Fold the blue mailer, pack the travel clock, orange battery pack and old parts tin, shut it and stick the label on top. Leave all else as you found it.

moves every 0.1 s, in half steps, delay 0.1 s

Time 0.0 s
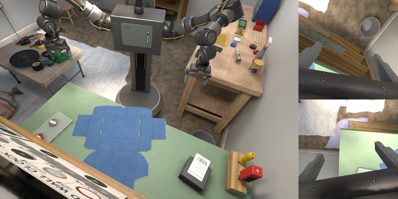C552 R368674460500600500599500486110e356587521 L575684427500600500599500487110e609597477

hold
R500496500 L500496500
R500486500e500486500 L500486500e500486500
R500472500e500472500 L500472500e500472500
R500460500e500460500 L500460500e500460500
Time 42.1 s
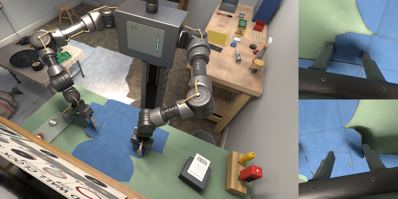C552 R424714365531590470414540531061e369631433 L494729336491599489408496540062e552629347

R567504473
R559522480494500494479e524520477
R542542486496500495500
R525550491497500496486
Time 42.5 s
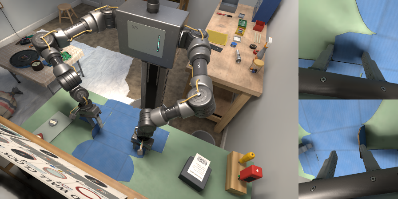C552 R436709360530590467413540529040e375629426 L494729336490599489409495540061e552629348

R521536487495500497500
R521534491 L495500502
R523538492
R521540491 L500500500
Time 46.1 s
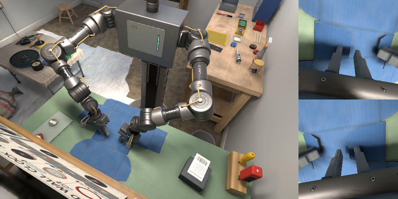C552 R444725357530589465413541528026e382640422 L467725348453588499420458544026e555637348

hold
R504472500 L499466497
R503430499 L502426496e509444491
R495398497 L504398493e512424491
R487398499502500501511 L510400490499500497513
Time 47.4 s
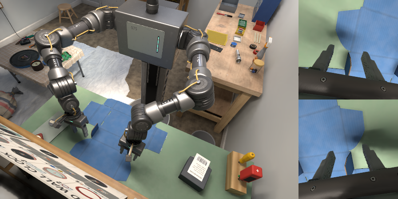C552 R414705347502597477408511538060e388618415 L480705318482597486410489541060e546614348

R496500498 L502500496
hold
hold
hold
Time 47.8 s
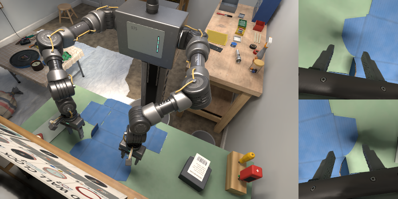C552 R411705346498598479408507538060e389617414 L482705315485598484409493541060e544614349

R500502500
R500504500 L498504499
hold
hold
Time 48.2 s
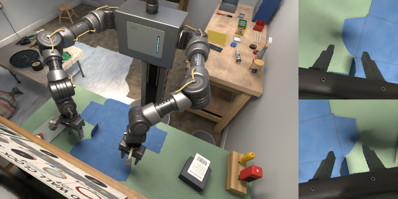C552 R411705346498598478408507538060e389617414 L481705315485598484409493541060e544614349

hold
R495528493 L493526492
R489554483500502500500 L487554482
R485572478 L486572476
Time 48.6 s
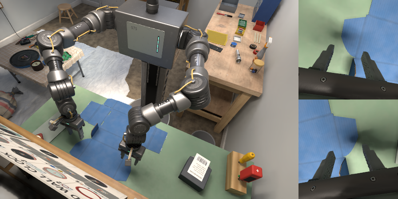C552 R410707345498598478408507538060e390619413 L481707314485597484409493541060e543616349

R486570476 L485570473500502500500
R486570481499502502500 L486568476
R489562483 L485562478
R492546489 L491546488
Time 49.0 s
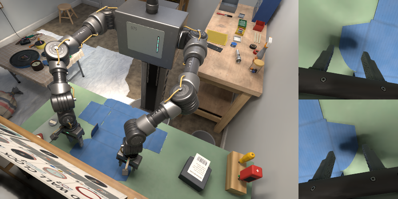C552 R407722341498598479408507539060e395629410 L478722309485598484409493542060e535627351

R498530495 L496532495
R510514494 L495514502
R519506495 L490504506
R523504492 L487504507
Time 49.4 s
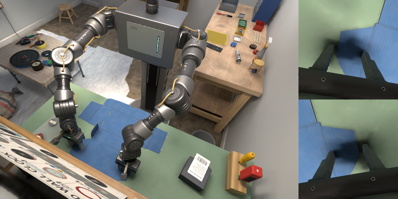C552 R407729339497598478408506540060e399635409 L476729308485598484409493542060e530633353

R524504490
R518498492499500497500 L495502502
R516492493498498492500
R515482494492496482500 L495502502
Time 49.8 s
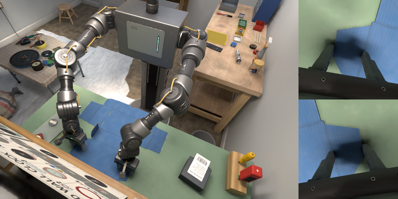C552 R409729338496598479409505540061e402635407 L475729308486598483409494541061e529634353

R516472495487492470500 L494502503501502503500
R516466495484490464500
R518466492485490462500 L491502504
R524466490485492464500
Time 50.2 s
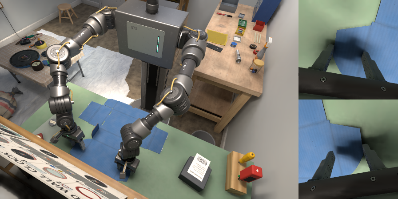C552 R410724338512595472409522535061e392634413 L475729308487598483409495542061e529633353

R527468488485492469500
R536472484491494479500
R546476479
R557478475
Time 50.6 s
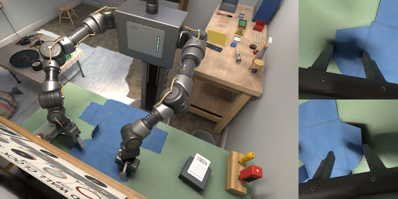C552 R412718337529590466413539530062e384634418 L476729308487598483409495541062e529634353

R566486472498498495497
R566502475
R559522480497498494478
R543540487
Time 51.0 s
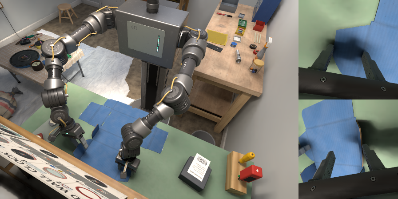C552 R420711333528590466413539530059e390630414 L476729308487598482409495541062e529634353

R526550494501500494484
R516542491
R515532490 L490502501
R518534492
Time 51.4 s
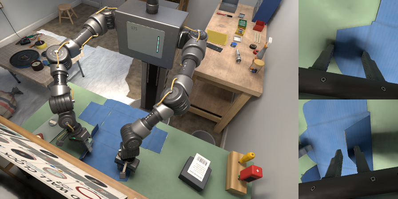C552 R427718330530589466413541529026e394635412 L475729308487598483409495542061e529633353

R518536492 L497502501
R515534494
R507526495
R504516497 L497502501
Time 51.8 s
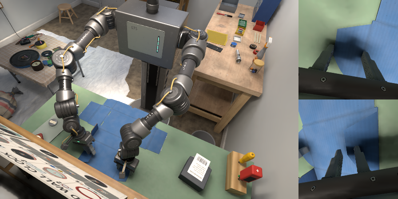C552 R430725329531589466414541529026e399640410 L475729308486598483409494542060e528633354

R504516497
L494502503
L489502503
L489496503
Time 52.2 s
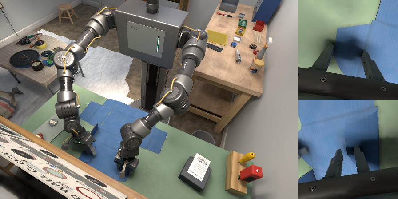C552 R430726329530589466414541529026e400641410 L475729309486598483409494542061e529634353

L489490503503502506500
L489480503509504516500
L488472505514506528500
L485468506516508536500
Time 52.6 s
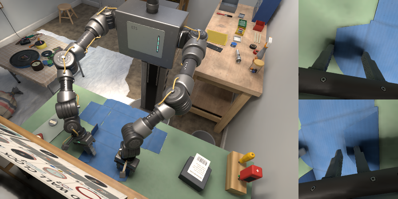C552 R430726329530589466413541529026e400640410 L474727309482597485410490543061e531632352

L482468508516508536500
L475468509516508534500
L466472511513508530500
L456478514509506521500
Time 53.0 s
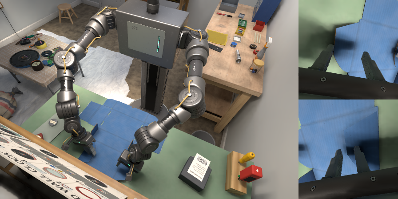C552 R430726329530589466413540529026e400640410 L474720309461592496417466544061e545632349

L445484520
L434488525
L429496529503502504497
L433512530
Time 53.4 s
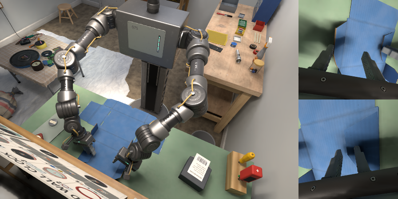C552 R430725329529589466413539530027e400640410 L468713311455589498420460545061e545629349

R508516498 L443530528504502505478
R508516498 L465546517
L481546510504500505485
R508514498 L483528502
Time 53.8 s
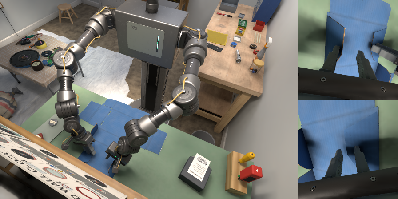C552 R429726329530589465413541529026e399640410 L458715317455589500420460545038e537631350

L482532504
L481540505
L482540504
L487534502
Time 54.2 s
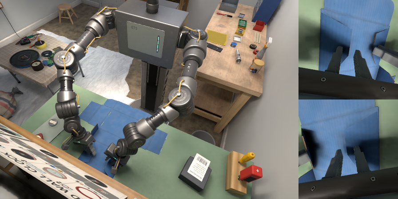C552 R430725329530589465413541529026e400640410 L454721318453588500421458545026e534636352

R504514497 L493528501
L496518500
hold
hold
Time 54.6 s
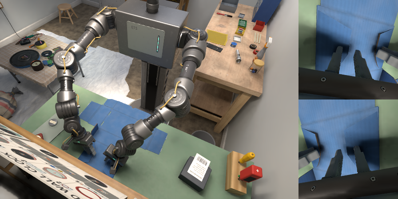C552 R430725329530589466413541529026e400641410 L453725319453588499421458545026e532639353

R507472504e479474505 L501468503e515466490
R508430511 L506426510
R506396517 L512394516
R505394532500500500506 L521396528501500498506
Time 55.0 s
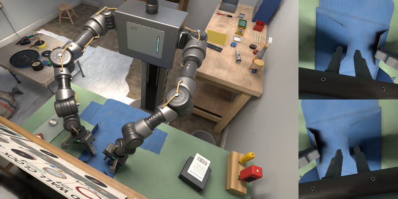C552 R431720329531589466414541529026e396635411 L453719319453588500421458545026e535633351

R505420562505500503500 L542424548501500494500
R505456590511500506510 L564460567502500488510
R505486608513502509500 L576490578502500483500
R506500613515502510506 L579500580502500483506
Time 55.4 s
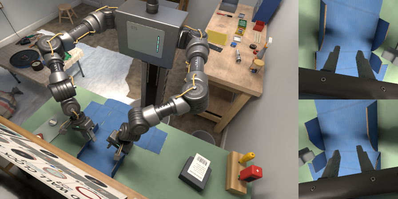C552 R432703342528591468413538531036e385625417 L461703329457590500419462544036e547621348

R507506620515500510500e463484530 L583504585502498483500
R507506620515500510504e470482525 L582504587502498483504
R504506621515502510500e473484524 L582506587503500481500
R505506619515502510506 L582506584503500481505
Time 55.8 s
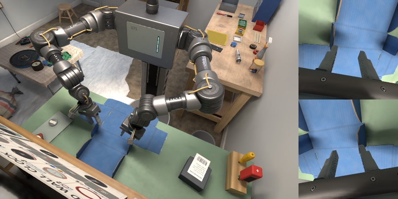C552 R434704365521595477411529535046e378621423 L478704345468595500415471543046e558618347

R505508619515502510500 L582508584503498481500
R505506619515502510504 L582506584503498481505e515482502
R506506618516500509500 L582506584502498483500
R506506618518500510504 L583504585502498483504
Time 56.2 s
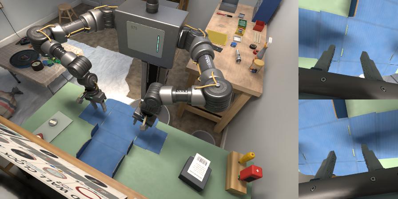C552 R435705389514598485410519539056e374619427 L495705363480598501411481542056e564615347

R506506618517502511500e514474487 L582506584503500481500
R505504610515502510500e521464482 L576506578503500481500
R503502573e516476488 L550504550
R501500528505500503500e508490493
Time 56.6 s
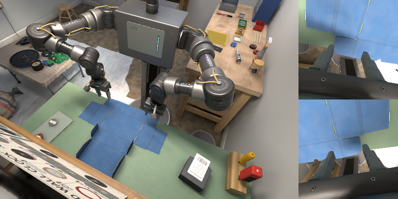C552 R437706413507600495409509541060e376615425 L511706380491600503409491541060e564614347

R498502504
hold
L500500500
hold
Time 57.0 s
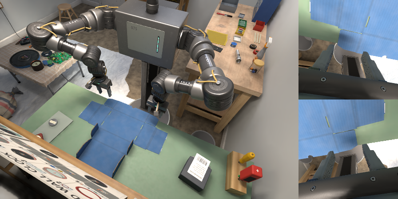C552 R437706416506600497409507541060e377614424 L514706382493600503409492541060e564613347

R501500503
R501498503 L503498504
R501498503
hold
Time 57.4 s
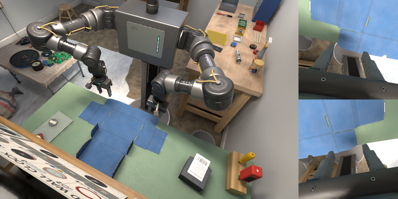C552 R437706417506600498409506541060e377614424 L514706382493600503409492541060e564613347

R502500501
hold
hold
R500542500 L500540500
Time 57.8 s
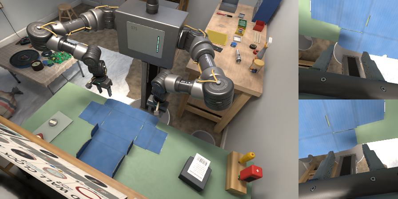C552 R437706417506600497409506541060e377614424 L514706382493600503409492541060e564613347

R502582501 L501582498
R502604501500502500500 L499604497
R500598500 L500598496498502499500e495578502
R502570501 L503570499
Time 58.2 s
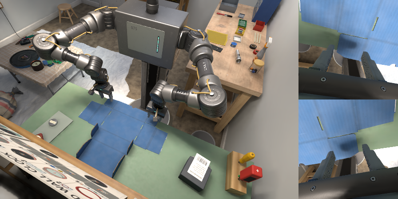C552 R437722417506600498409506541060e378627423 L514722382494600504409493541060e563626347

R502538501 L499538502
R510514499 L493514505
R517506494 L490506506
R525502488 L489502503
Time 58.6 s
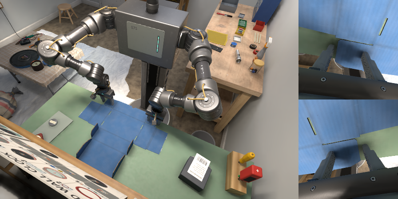C552 R439729417506600497409506542060e379636424 L513729382494600503409493542060e562634347

R525500488 L492502502
R518496492497500496500e509494491
R516488493496500491500
R513476493492500482500
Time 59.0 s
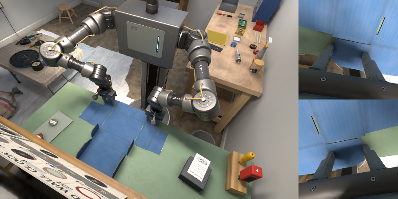C552 R441729416505600498409506542062e382636420 L513729382495600502409495542061e560634347

R513466493487500470500
R516464493484500464500 L491500504
R518464492481500460500
R522462489479500463500
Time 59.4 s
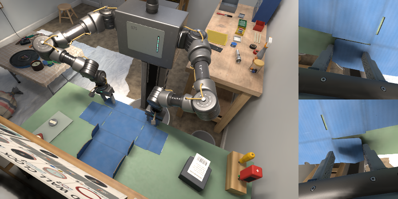C552 R441723415522597490412524540062e371635431 L513729382496600502409495542062e559634347

R527464488481500469500
R537466482483500481500
R547472478485500494500
R559476471485500498500
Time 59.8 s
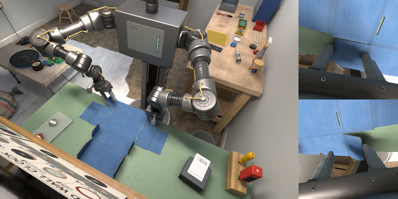C552 R444716414535592479416540537062e362636443 L513729382496600501409496542062e559634347

R568486469485500498497
R569500470484500496500
R562518475484498496478e547532455
R548538479486498497500
